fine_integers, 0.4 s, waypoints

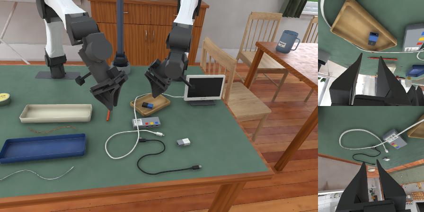R 450 -14 119, 28 50 -82, -87 49 0, 24. L 321 153 81, -20 -53 -82, 94 -34 -1, 36. Camera 1010 39 558, -78 15 -61, 11 99 9
45028,-1422,11857,-13076,22259,4180,2373,32078,15264,8122,22267,15607,-7032,3573

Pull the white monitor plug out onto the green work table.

45027,-1414,11853,-13076,22259,4181,2373,32598,16964,11120,22258,15595,-7074,3573
